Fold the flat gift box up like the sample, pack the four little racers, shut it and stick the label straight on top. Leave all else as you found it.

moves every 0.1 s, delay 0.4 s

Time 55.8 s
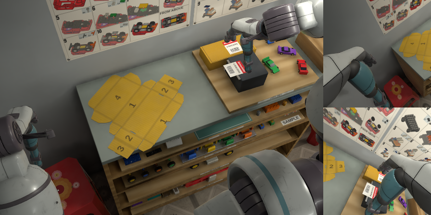C556 R564714447500600499468501595119t521486652i530630654m506630655e681670460 L412713362500600500532500405119t521514652i530370654m506370654e453739267

hold
R500498500e499503501 L500498500
R500493500e496511503 L500493500e500496502
R500486500e494514504 L500486499e500491504
R500480500e493509503 L500480499e500485503
R500476499e493503502 L500476500e499480503
R500472499501500500500e493499501 L500471500e498476503
R500471500e493496500 L500471500501500500500e498475502
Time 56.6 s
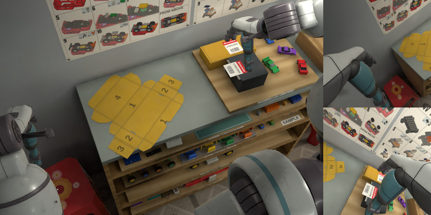C556 R564712447500600499468501595119t521486652i530630654m506630655e681672460 L412711362500600500532500405119t521514652i530370654m506370654e452738268

R500475500e495493499 L500475500e499478501
R500478500e496492499 L500478500e499480501
R500480500e496492499 L500480500e499481502
R500481500e497492499 L501481500e500482502
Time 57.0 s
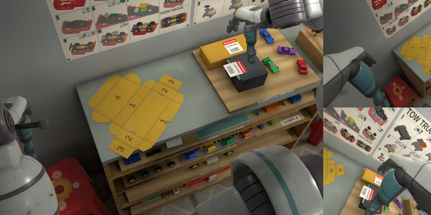C556 R564700447499600500468500595119t521486652i530630654m506630655e677673461 L412698362500600501532501405119t521514652i530370654m506370654e452727269

R500480500e497490498 L501480500e500481501
R500479500e497490498 L500479500e500480501
R500478500e496490498 L500477500e499478502
R500478500e496490498 L500477500e499478502
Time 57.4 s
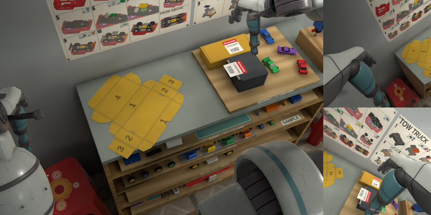C556 R564691447500600500468500595119t521486652i530630654m506630655e676670461 L412690362501600501532501405119t521514652i530370654m506370654e451719270

R500479500e496490498 L500480500e500480501
R500481500e496492497 L499481500e500481502
R500480500e495494497 L499480500e500480502
R500482501e495496497 L500482501e501481502
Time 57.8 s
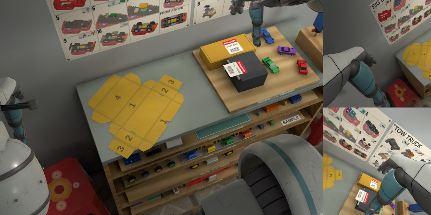C556 R564682447500600500468500595119t521486652i530630654m506630655e674667460 L412681362501600501532501405119t521514652i530370654m506370654e451712270

R500488501499500500500e496500496 L500488501499500500500e503486501
Re495509497
R499501500
R499503500
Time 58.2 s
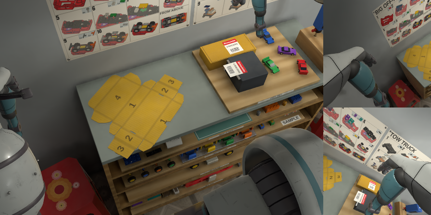C556 R564674447500600500468500595119t521486652i530630654m506630655e673663459 L412673362501600501532501405119t521514652i530370654m506370654e451704271

hold
hold
hold
B499501500
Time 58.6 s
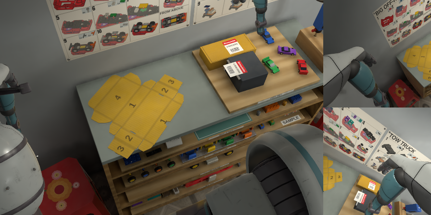C556 R564673447500600499468501595119t521486652i530630654m506630655e671666458 L412671362501600500532500405119t521514652i530370654m506370654e452700271

B497505500
B494510499
B491516498
B488521498
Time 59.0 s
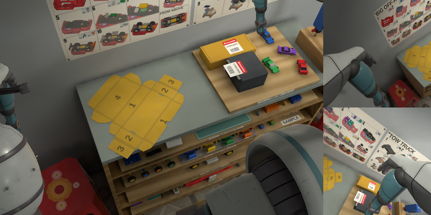C556 R564673447500600499468501595119t521486652i530630654m506630655e671665458 L412671362501600500532500405119t521514652i530370654m506370654e452700271

B485525498
R499499499 B482528498
B480532497
B479535497
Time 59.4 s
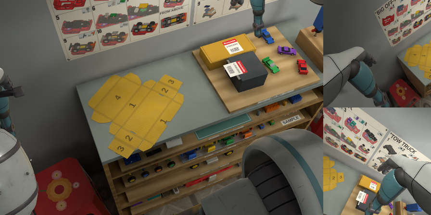C556 R560673442500600499468501595119t521486652i530630654m506630655e667665452 L408671358500600500532500405119t521514652i530370654m506370654e447700267

B478537497
B477538497
B477539497
B477538496
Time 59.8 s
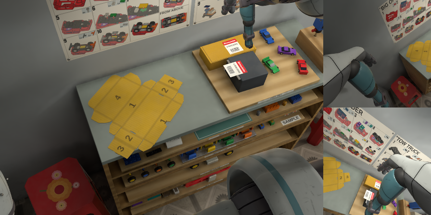C556 R553672432500600499469501595119t521486652i530630654m506630655e661665444 L400671349500600500531500405119t521514652i530370654m506370654e440700259

B477537496
B478536497
B479534498
B481531497
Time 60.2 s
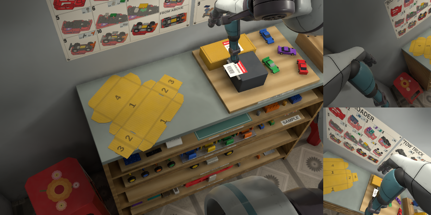C556 R542672419500600499470501595119t521486652i530630654m506630655e650665429 L388671337501600500531500405119t521514652i530370654m506370654e428700247

B483528497
B486524498
B489519499
B491514499
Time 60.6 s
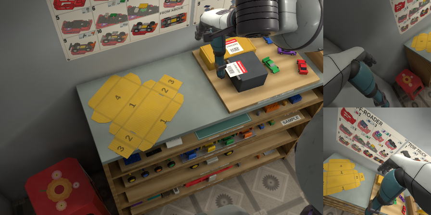C556 R532672406500600499471501596119t521486652i530630654m506630655e640665415 L377671325501600500530500405119t521514652i530370654m506370654e416700235

B494509499
hold
hold
hold
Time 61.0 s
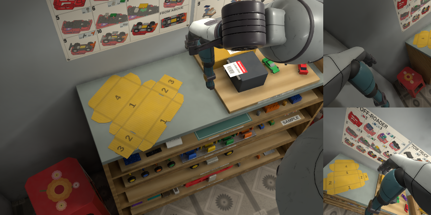C556 R525672398500600499471501596119t521486652i530630654m506630655e633665406 L370671318501600500529500404119t521514652i530370654m506370654e408700227

hold
hold
hold
hold
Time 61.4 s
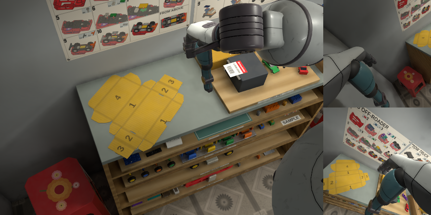C556 R524672397500600499471501596119t521486652i530630654m506630655e631665404 L370671318501600500529500404119t521514652i530370654m506370654e406700225

hold
hold
Lt504498501i500498499
Lt538475503i501488495m500491499
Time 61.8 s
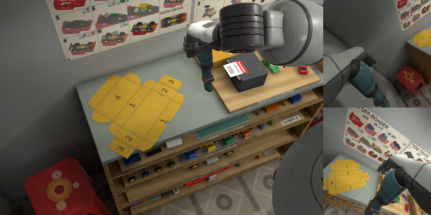C556 R524672397500600499471501596119t521486652i530630654m506630655e631665404 L369671317501600500529500404119t521514652i530370654m506370654e406700225

Lt569438489i504470484m500478495
Lt568405464i506462475m500459486
Lt526392444i506466472m501453475
Lt484415450i504481481m501466477
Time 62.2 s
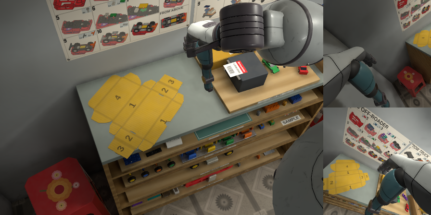C556 R524672397500600499471501596119t521486652i530630654m506630655e631665404 L369671317501600500529500404119t532509654i530367652m506368654e406700225

hold
Lt486485490i501495494m500494494
Lt492494497
R497508503500498500500e506497499 L503506506501503500500t495497499e501498495
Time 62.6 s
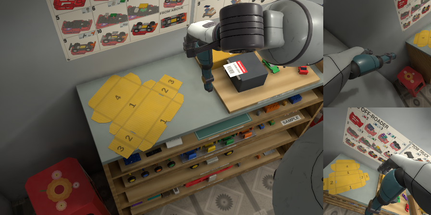C556 R524672397500600499471501596119t521486652i530630654m506630655e631665404 L369671317501600500529500404048t594391602i536328626m506317632e406700225

R490526509500494500500e517489498 L509518519502510499500e502497490
R483543515500490500500e520493497 L515531532502516499500t498500501i501497496e502502494
R480553518500487501500e515512496 L519539540503519498500t499500500
R478558520500486501500e509528496 L521542545504521498500
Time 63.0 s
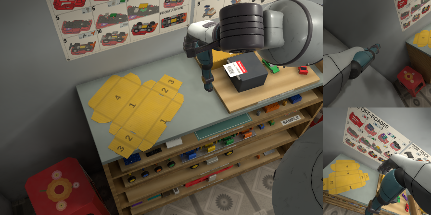C556 R524673397500600499471501596119t521486652i530630654m506630655e631665404 L369671318501600501529500404035t576374592i537326624m506311626e406700225

R478559521501486501500e506534495 L521543546504522497500
R478559520501486501500e503534495 L521543545504522497500
R478558519501486502500e502533494 L521542544505522497500
R478559519500486502500e500532494 L522543544505522498500
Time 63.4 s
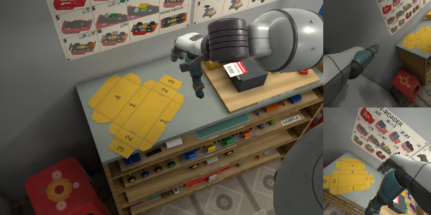C556 R516693404501600499455501589119t521486652i530630654m506630655e637668402 L377686333503600504502504400034t572372592i537326624m506311626e407701224

R477559520501486502500e497530494 L521543545505522498500e498508530
R477560521501486501500e494529494 L521543545505522497500e500515539
R477560520501485501500e492529494 L521543546505522497500e504521546
R477559520500486502500e489534492 L521543546504522498500e508524552
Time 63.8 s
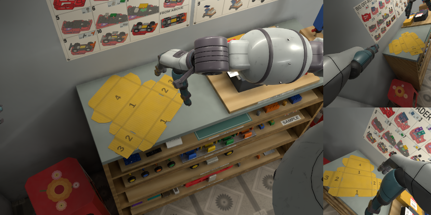C556 R507717411500600500438500578119t521486652i530630654m506630655e637680401 L386704352508599507471509405034t572372592i538326624m506311626e405701231

R478558519500486502500 L522542545504522498500
R481553518501487502500 L522542545504522498500
R484543514501490501500 L522542545504521498500
R489529510501493501500 L521542545504521498500
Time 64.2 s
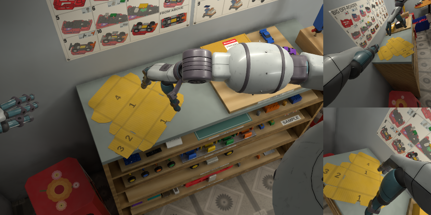C556 R497742420500600500423500564119t521486652i530630654m506630655e633692398 L394722371514599509443515419034t572372592i538326624m506311626e406709249

R494514504 L521541544504521498500
L521541544504521498500
L521540543504521499500
L519537539503519499500
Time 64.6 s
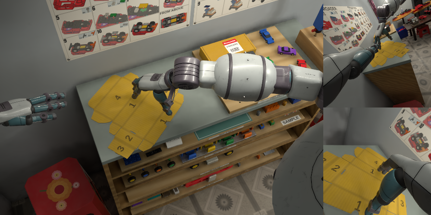C556 R491760425500600500414499552119t521486652i530630654m506630655e627700396 L403739390520597509421522442034t572372592i538326624m506311626e412717275

L516530532502515500500
L510520521501510500500
L504508509501505501500
hold
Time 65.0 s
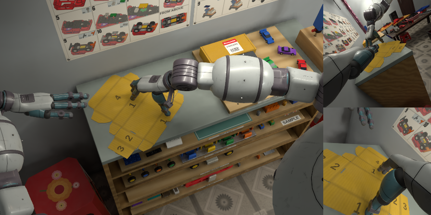C556 R490761426499600501414499551119t521486652i530630654m506630655e627701396 L411754406526596508410527467034t572372592i538326624m506311626e420718296

hold
hold
hold
L500501501
